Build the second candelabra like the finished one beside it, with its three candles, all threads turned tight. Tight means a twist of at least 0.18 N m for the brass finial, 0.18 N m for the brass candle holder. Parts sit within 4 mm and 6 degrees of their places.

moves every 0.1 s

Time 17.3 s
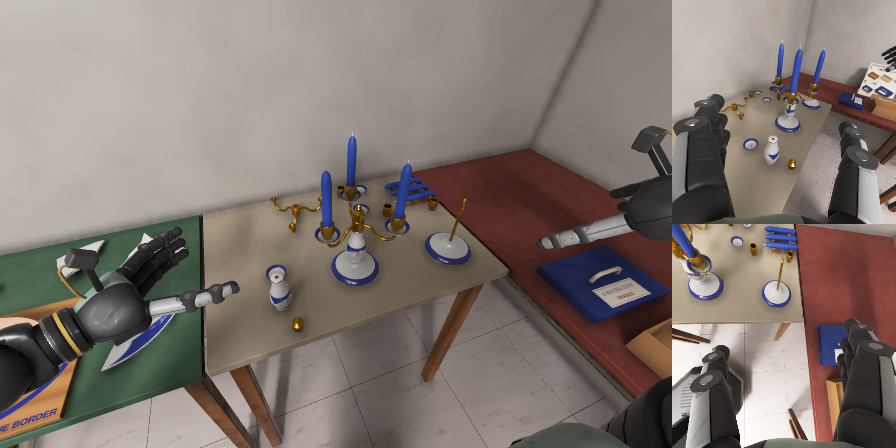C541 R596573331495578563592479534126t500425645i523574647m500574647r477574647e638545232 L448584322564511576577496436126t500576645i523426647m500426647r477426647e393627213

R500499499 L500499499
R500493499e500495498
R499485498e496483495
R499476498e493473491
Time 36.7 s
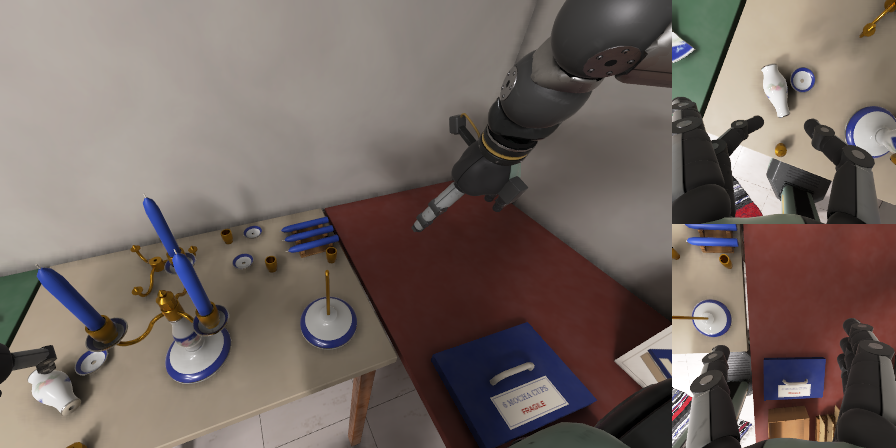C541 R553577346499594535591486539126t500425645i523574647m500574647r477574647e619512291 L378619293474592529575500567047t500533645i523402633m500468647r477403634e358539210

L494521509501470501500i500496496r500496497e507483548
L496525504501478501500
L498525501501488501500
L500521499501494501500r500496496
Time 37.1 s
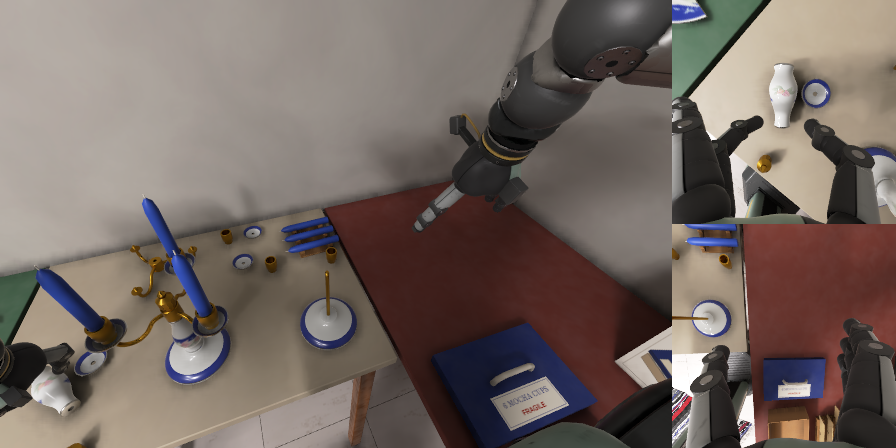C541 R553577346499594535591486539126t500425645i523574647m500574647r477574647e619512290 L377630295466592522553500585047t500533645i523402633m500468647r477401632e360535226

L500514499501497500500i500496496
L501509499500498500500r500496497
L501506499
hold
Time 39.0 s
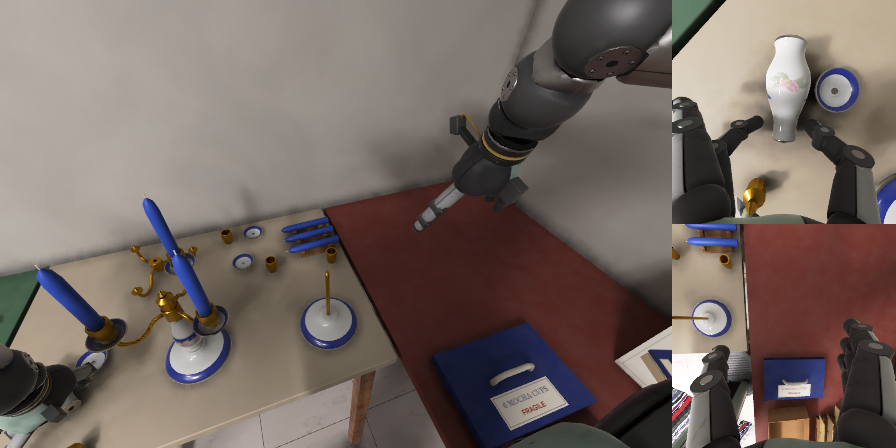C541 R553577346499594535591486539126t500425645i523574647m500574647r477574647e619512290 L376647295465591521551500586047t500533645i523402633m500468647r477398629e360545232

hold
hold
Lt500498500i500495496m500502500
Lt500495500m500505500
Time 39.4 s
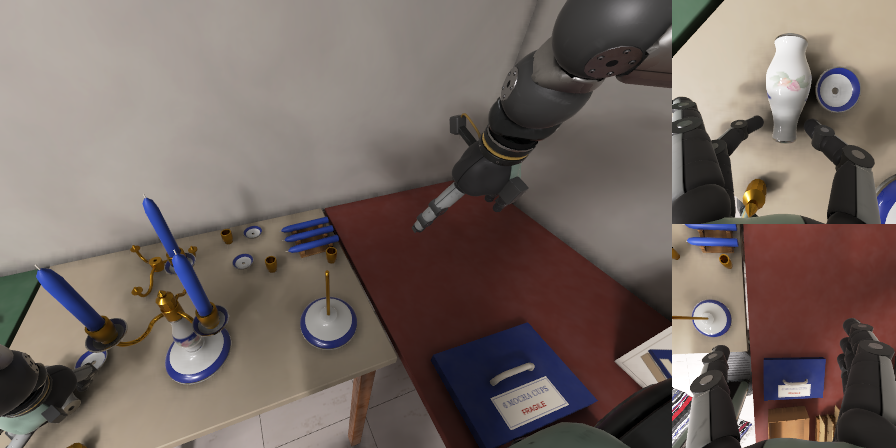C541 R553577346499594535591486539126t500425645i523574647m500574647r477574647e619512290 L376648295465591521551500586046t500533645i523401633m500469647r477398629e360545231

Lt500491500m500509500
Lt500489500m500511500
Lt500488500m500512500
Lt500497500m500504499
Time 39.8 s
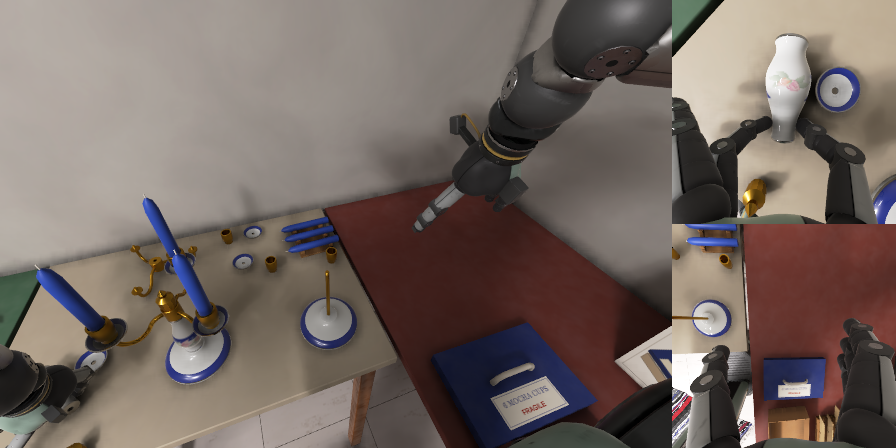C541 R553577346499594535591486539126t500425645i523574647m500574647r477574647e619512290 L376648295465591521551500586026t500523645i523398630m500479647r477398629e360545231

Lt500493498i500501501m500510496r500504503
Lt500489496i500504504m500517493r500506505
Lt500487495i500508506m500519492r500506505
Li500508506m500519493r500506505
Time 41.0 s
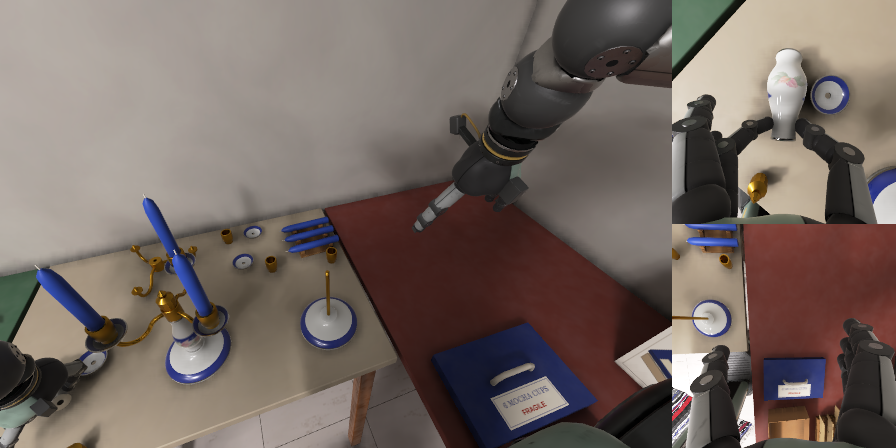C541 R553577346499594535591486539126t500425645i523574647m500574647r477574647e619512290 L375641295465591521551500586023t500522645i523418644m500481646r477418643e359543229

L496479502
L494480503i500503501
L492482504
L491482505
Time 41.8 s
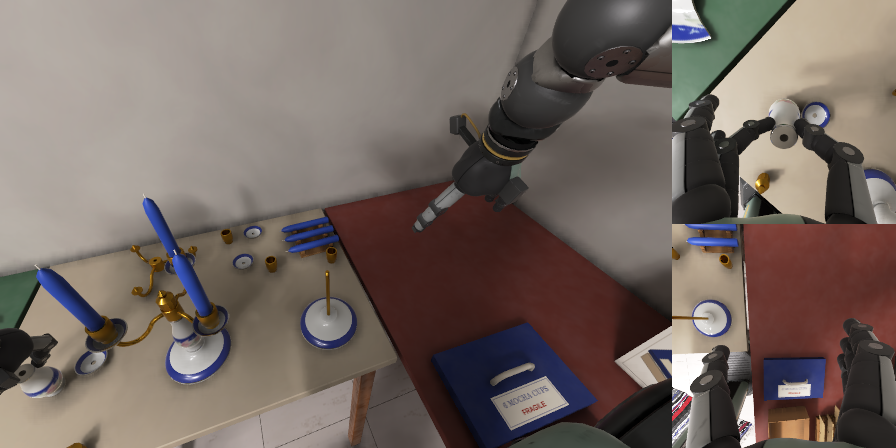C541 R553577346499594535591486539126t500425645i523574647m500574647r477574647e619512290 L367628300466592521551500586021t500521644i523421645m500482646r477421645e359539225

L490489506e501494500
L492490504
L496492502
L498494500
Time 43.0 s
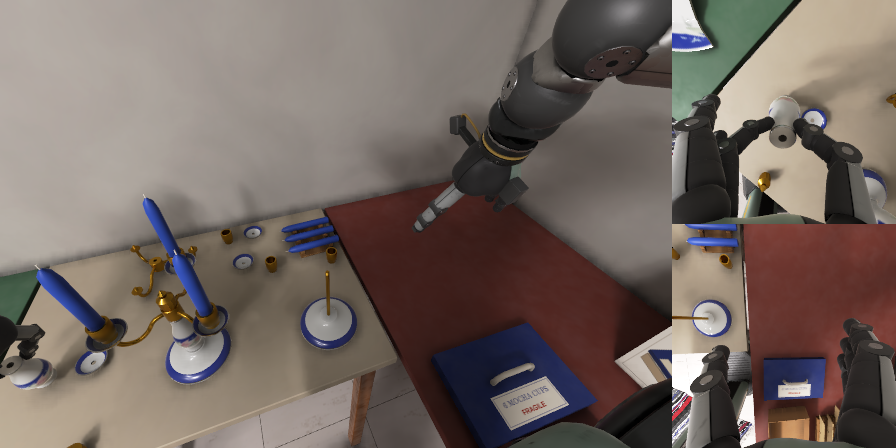C541 R553577346499594535591486539126t500425645i523574647m500574647r477574647e619512290 L363625302472594517551500586020t500520644i523422645m500482646r477423645e359538224

L498502500496500494500
L498502500496500494500
L498502499496500494500
L498501499497500494500
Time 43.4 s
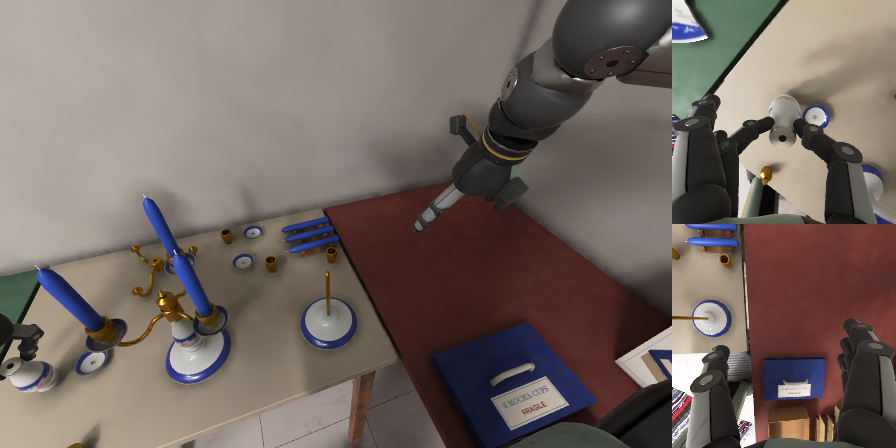C541 R553577346499594535591486539126t500425645i523574647m500574647r477574647e619512290 L362627302481597511551500586020t500520644i523422645m500482646r477423645e360538225

L498501499497500494500
L498501499497500494500
L499501499497500495500
L499500500498500496500
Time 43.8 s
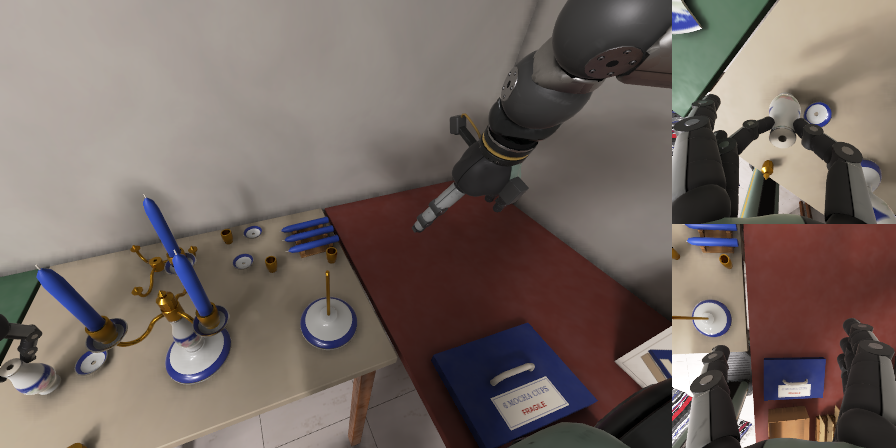C541 R553577346499594535591486539126t500425645i523574647m500574647r477574647e619512290 L362628302489599507551500586020t500520644i523422645m500482646r477423645e360538227

L500500499
L500500499499500499500
hold
hold
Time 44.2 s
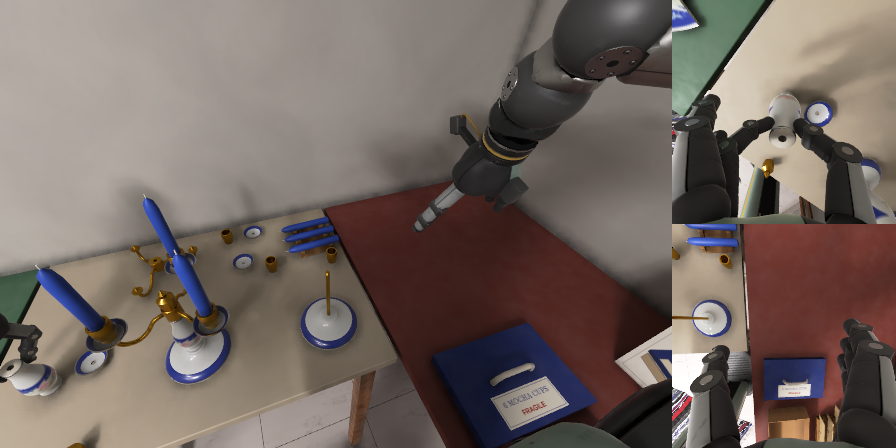C541 R553577346499594535591486539126t500425645i523574647m500574647r477574647e619512290 L361628302491599506551500586020t500520644i523422645m500482646r477423645e360539228

hold
L501500499
L501501499
L501502499
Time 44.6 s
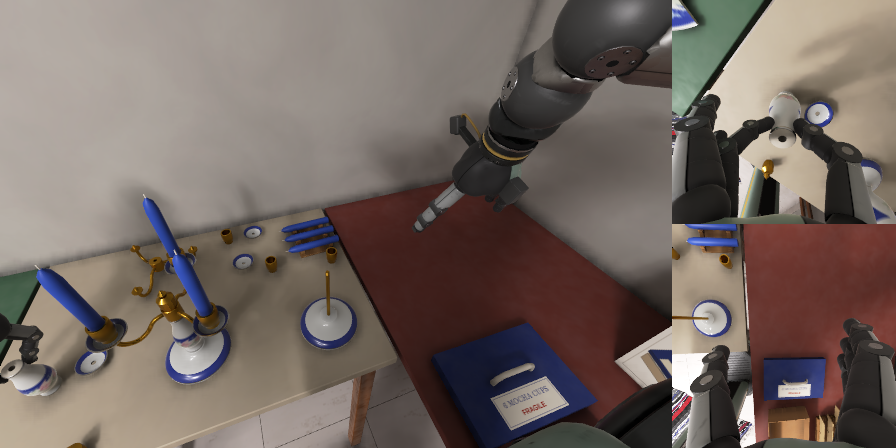C541 R553577346499594535591486539126t500425645i523574647m500574647r477574647e619512290 L361629302491599506551500586020t500520644i523422645m500482646r477423645e360539228

L500503499
L500498499
hold
hold
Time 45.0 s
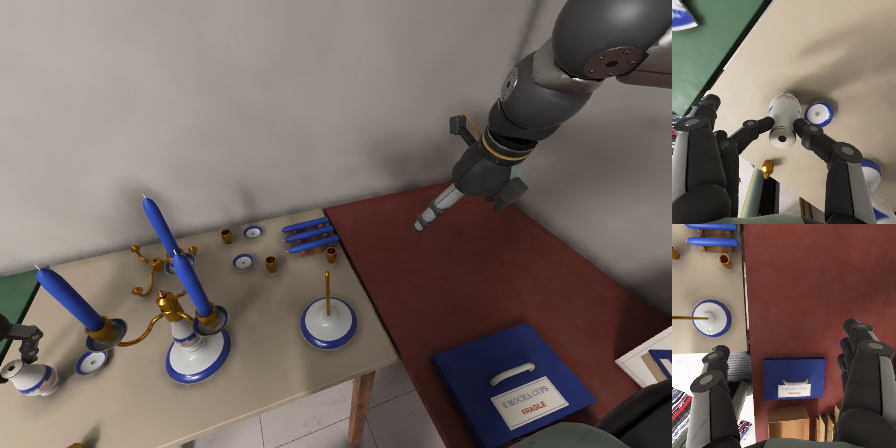C541 R553577346499594535591486539126t500425645i523574647m500574647r477574647e619512290 L361629302491599506551500586020t500520644i523422645m500482646r477423645e360539228

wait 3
L501499499
L501500499
L501501499
L501498499
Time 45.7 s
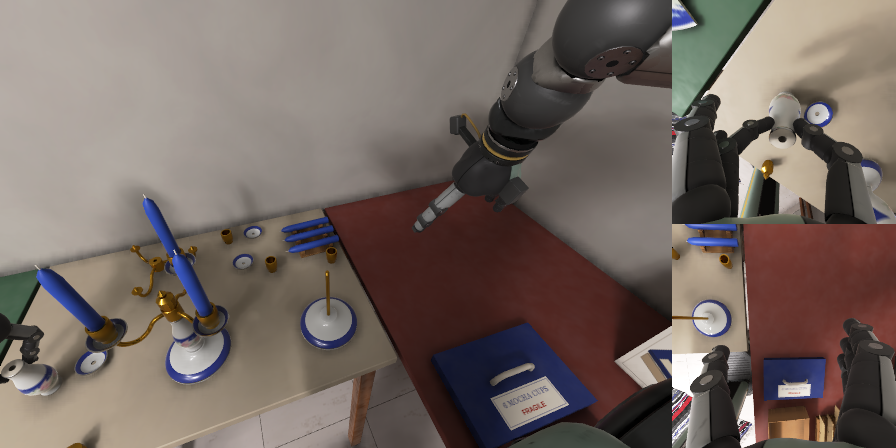C541 R553577346499594535591486539126t500425645i523574647m500574647r477574647e619512290 L361629302490599506551500586020t500520644i523422645m500482646r477423645e360539228

L500498499
L500499499
hold
hold
hold
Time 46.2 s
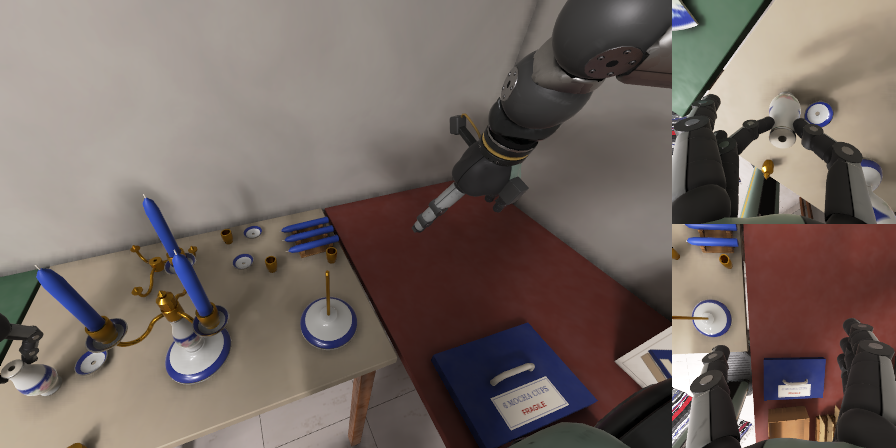C541 R553577346499594535591486539126t500425645i523574647m500574647r477574647e619512290 L361629302491599506551500586020t500520644i523422645m500482646r477423645e360539228

L498499502
L496500504
L496500504
L498500503t500491497m500514495
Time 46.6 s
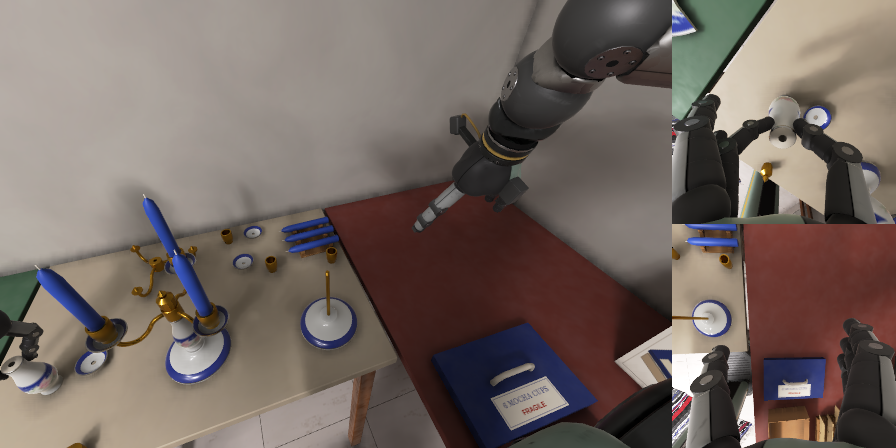C541 R553577346499594535591486539126t500425645i523574647m500574647r477574647e619512290 L360629304491599506551500586020t500520644i523422645m500482646r477423645e360539229

L499500501t500497499m500505499
Lt500501500m500499500
hold
Lt500501500
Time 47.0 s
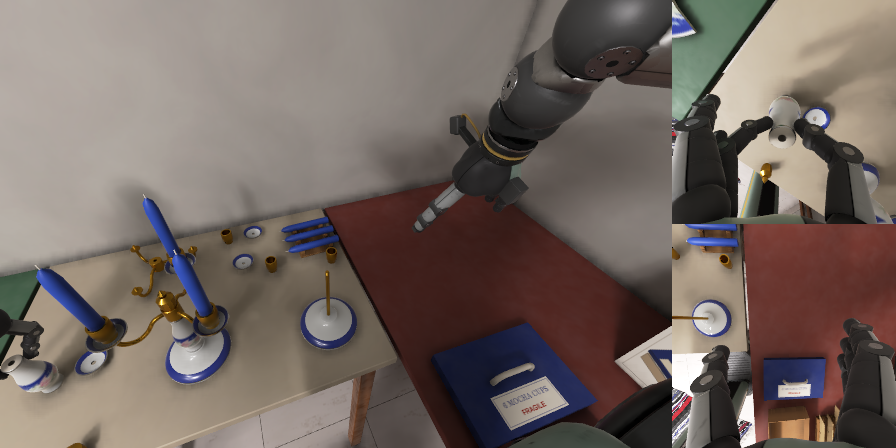C541 R553577346499594535591486539126t500425645i523574647m500574647r477574647e619512290 L360629304491599506551500586024t500521645i523422645m500480646r477423645e360539230

Lt500501500m500499500
Lt500503500i500495498m500497500r500495498
Lt500508500i500489494m500493500r500489495
Lt500512500i500486492m500490500r500487493
Lt500510500i500488492m500492500r500484490
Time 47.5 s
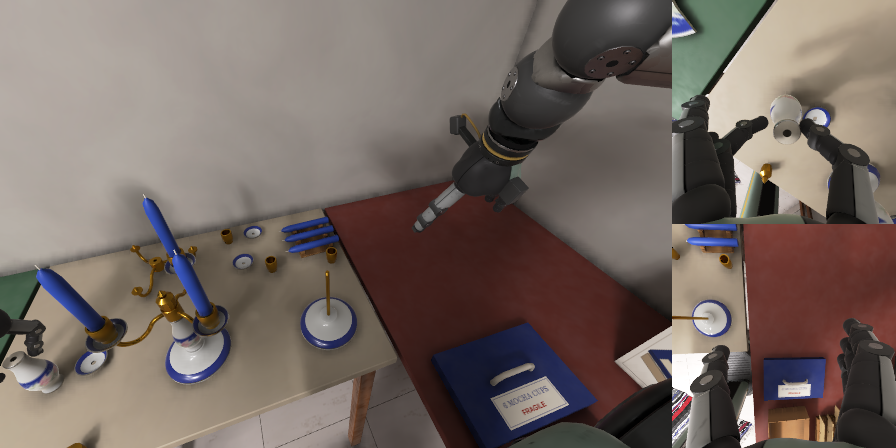C541 R553577346499594535591486539126t500425645i523574647m500574647r477574647e619512290 L360629304491599506551500586040t500529645i523411640m500472647r477412640e360539230

Lt500507500i500488492r500485490
Lt500502500i500489492r500488492
Li500492493
Lr500498498
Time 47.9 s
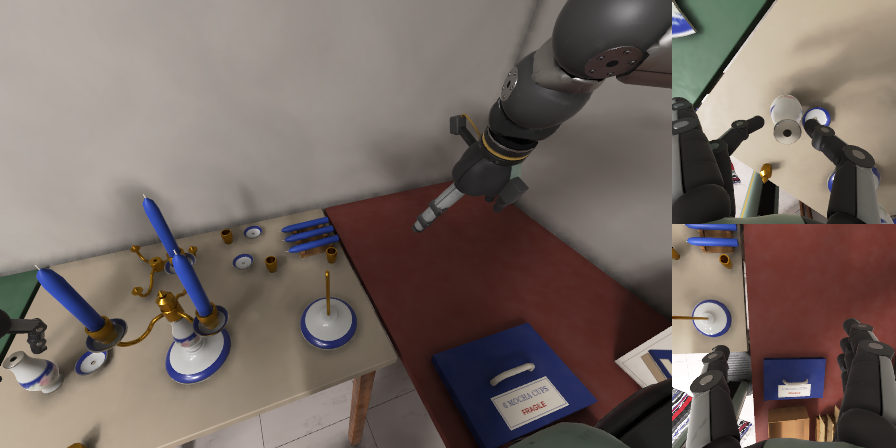C541 R553577346499594535591486539126t500425645i523574647m500574647r477574647e619512290 L360629304491599506551500586046t500533645i523400632m500469647r477399631e360539230

Li500497497r500499499
Lr500498498
Li500496496r500497497
Li500496496
L501500499502500503500
L501500499503500506500i500496496r500496496
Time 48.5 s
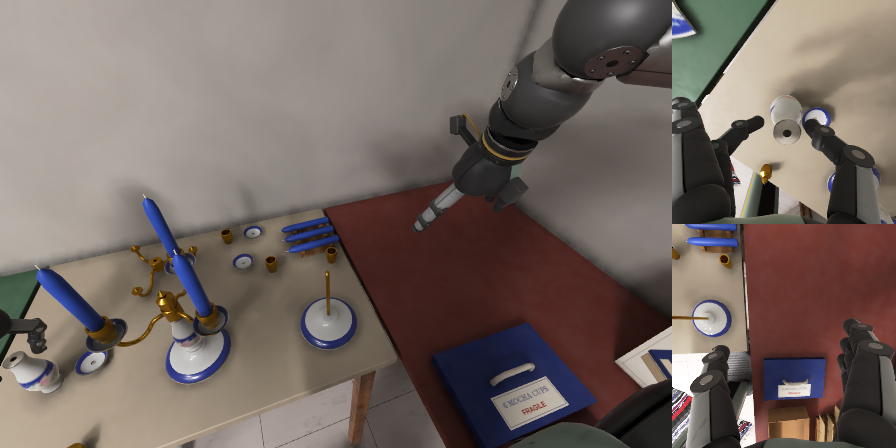C541 R553577346499594535591486539126t500425645i523574647m500574647r477574647e619512290 L360630304489599507551500586046t500533645i523401633m500469647r477400632e360539229

L502499499504500507500
L502498499505500508500r500497497
L502499499506500508500
L502499499505500508500i500496496
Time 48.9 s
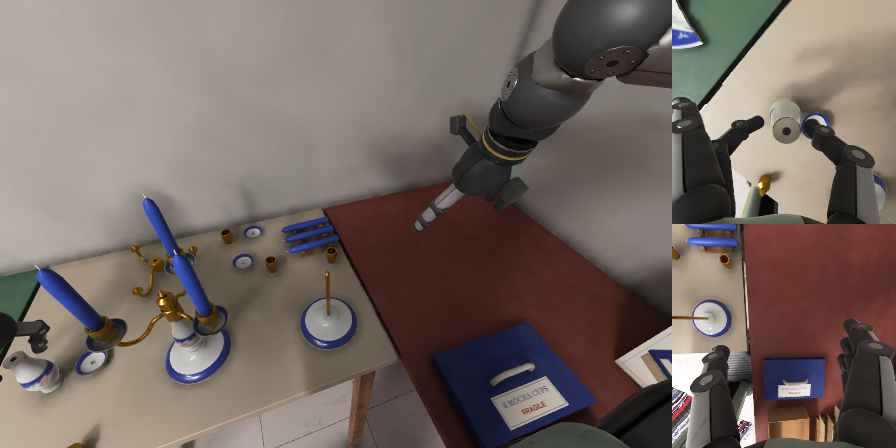C541 R553577346499594535591486539126t500425645i523574647m500574647r477574647e619512290 L360629304478597514551500586046t500533645i523402633m500469647r477400632e359540227

L502500499505500508500r500497498
L502500500504500507500
L501499499503500505500r500497497
L501499499502500504500i500496496
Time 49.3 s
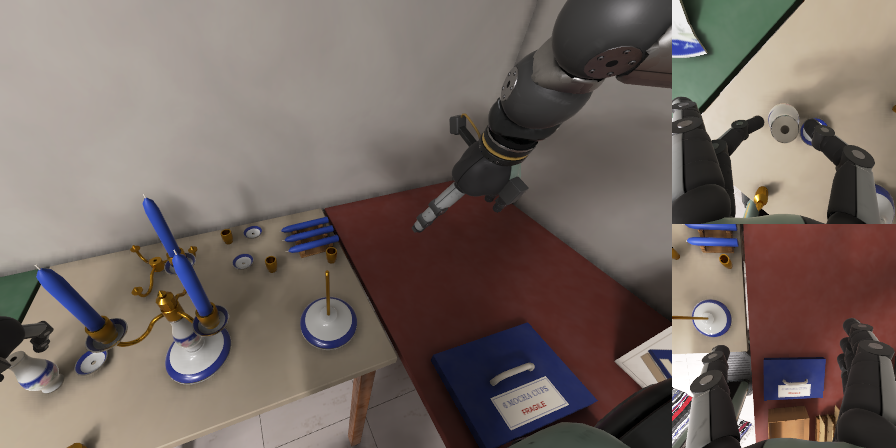C541 R553577346499594535591486539126t500425645i523574647m500574647r477574647e619512290 L360629305468593519551500586046t500533645i523402633m500469647r477398630e359540226

L501499499502500503500r500499499
hold
hold
Li500496496
Lt500497500i500495496m500504500
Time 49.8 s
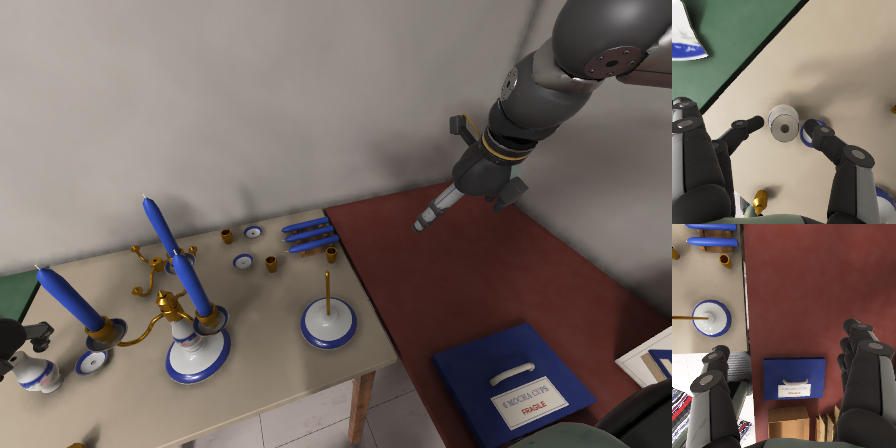C541 R553577346499594535591486539126t500425645i523574647m500574647r477574647e619512290 L360629305466592521551500586046t500533645i523402633m500469647r477397629e359540226

Lt500493500m500507500
Lt500490500m500510500
Lt500488500m500511500
Lt500492498i500499499m500512497r500502502
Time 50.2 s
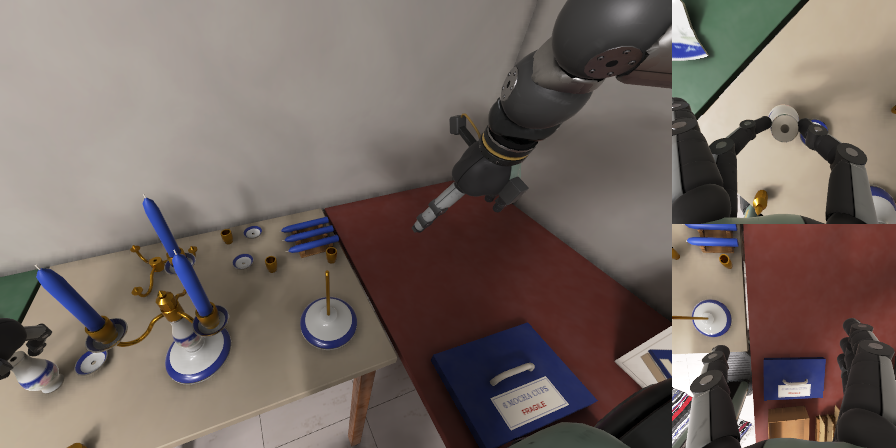C541 R553577346499594535591486539126t500425645i523574647m500574647r477574647e619512290 L360629305466592521551500586027t500524645i523399630m500479647r477397629e359540226

Lt500499500i500499499m500501500r500500501
Lt500491497i500500499m500514495r500502502
Lt500480492i500502502m500529486r500504504
Lt500470486i500505504m500542475r500507506
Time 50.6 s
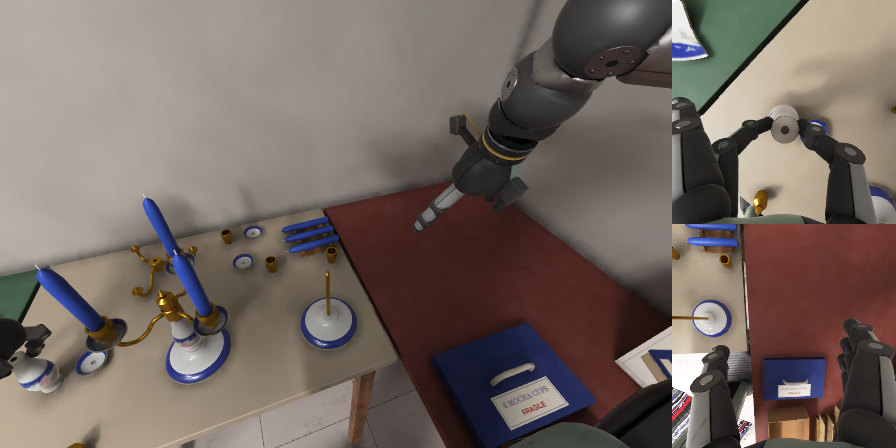C541 R553577346499594535591486539126t500425645i523574647m500574647r477574647e619512290 L360630305466592521551500586023t500522644i523402633m500481646r477400632e359540226

Lt500472487i500506505m500539477r500508506
Lt500474488i500507505m500538479r500507506
Lt500475489i500506505m500537480r500506504
Lt500476490i500505503m500536481r500507504
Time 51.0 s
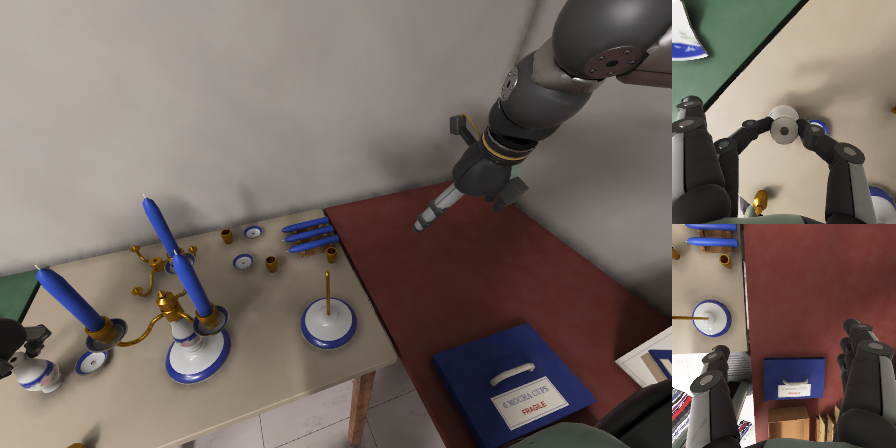C541 R553577346499594535591486539126t500425645i523574647m500574647r477574647e619512290 L360630305466592521551500586022t500521644i523408638m500482646r477409638e359540226

Li500504503m500535481r500506504
Lt500477490i500502501r500507504
L500492499m500535482r500506503
L501481499
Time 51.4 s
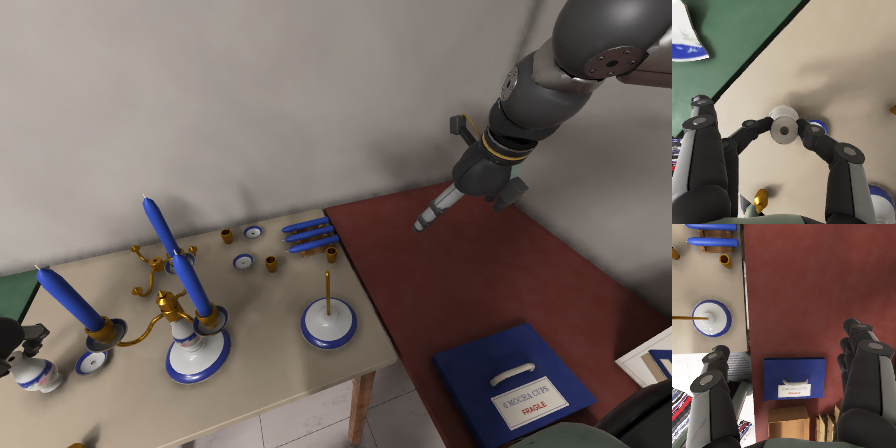C541 R553577346499594535591486539126t500425645i523574647m500574647r477574647e619512290 L360628304466592521551500586022t500521644i523415642m500481646r477417643e359540225

L503467500m500534482r500504502
L506454501500502500500r500504502e505476498
L511448503499504500500e508467500
L517446506499506500500e513461504
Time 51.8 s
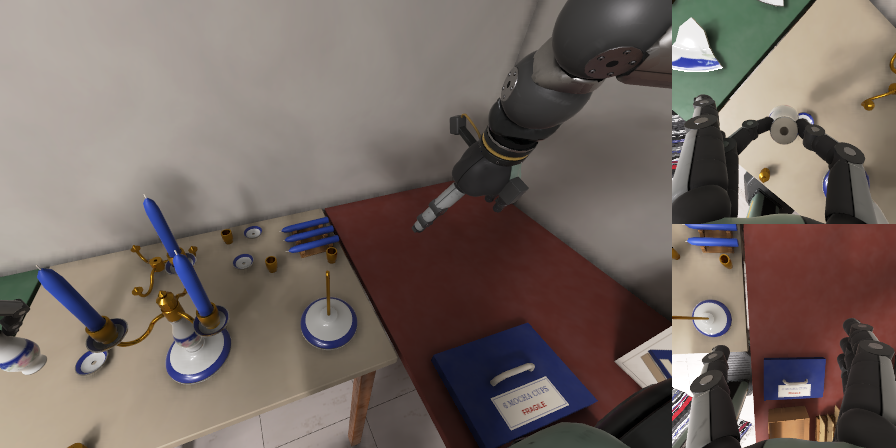C541 R553577346499594535591486539126t500425645i523574647m500574647r477574647e619512290 L364608306467592522555500584022t500521644i523416643m500481646r477421645e361531224

L523451508498508499500e516459506
L528454510498510498500e519458507
L533457511498512498500e521461509
L537461512498513499500e521467511
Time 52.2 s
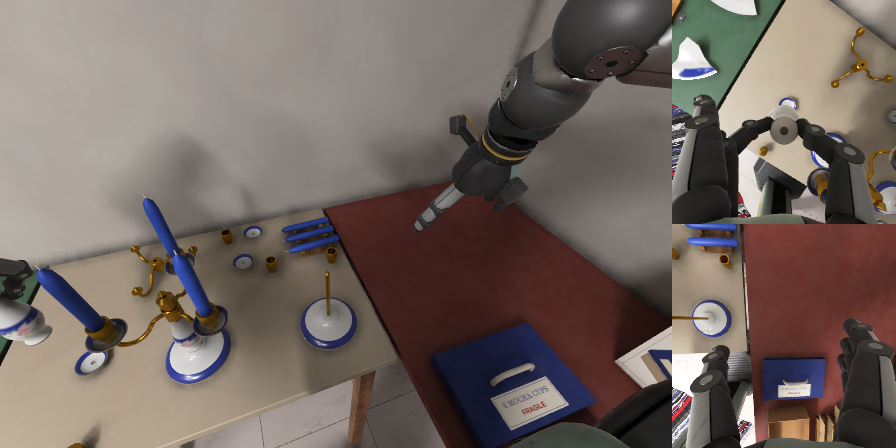C541 R553577346499594535591486539126t500425645i523574647m500574647r477574647e619512290 L376589310472593524568501574022t500521644i523416643m500481646r477421645e369514226

L539466513498514498500e522470512
L541470515498515498500e522472512
L543472515498515498500e521477514
L544475515499516498500e518483515
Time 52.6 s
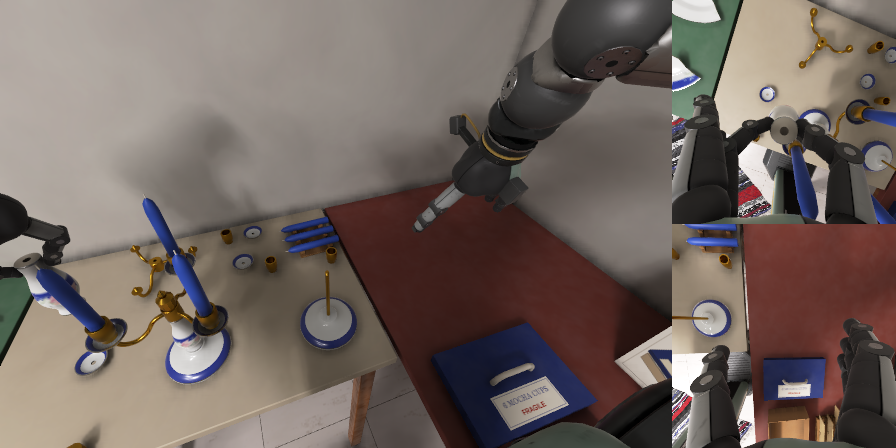C541 R553577346499594535591486539126t500425645i523574647m500574647r477574647e619512290 L395577317480594526582502557022t500521644i523416643m500481646r477421645e378502231

L545478515500517498500e518486515
L548480515500518498500e519487516
L547482514500517499500e518489516
L547483514501518499500e518490516
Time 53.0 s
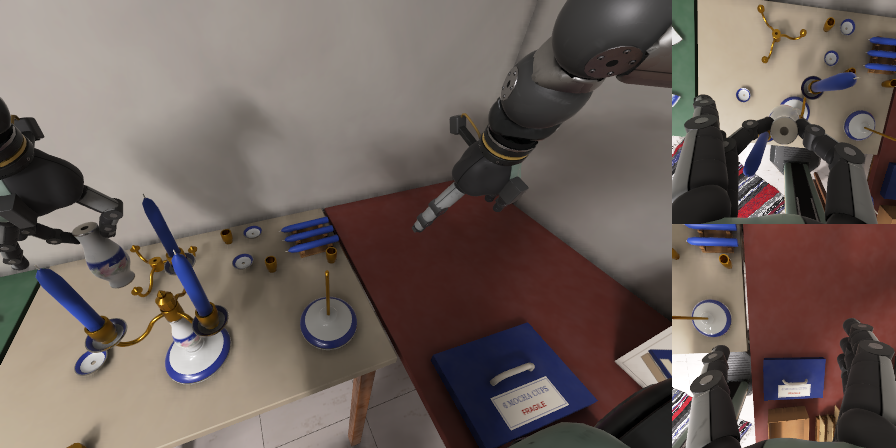C541 R553577346499594535591486539126t500425645i523574647m500574647r477574647e619512290 L415569324489595530594501533022t500521644i523416643m500481646r477421645e386496237

L548486513501519498500e517491515
L549488511501519498500
L549489508502520499500
L550492505503520499500e511500516
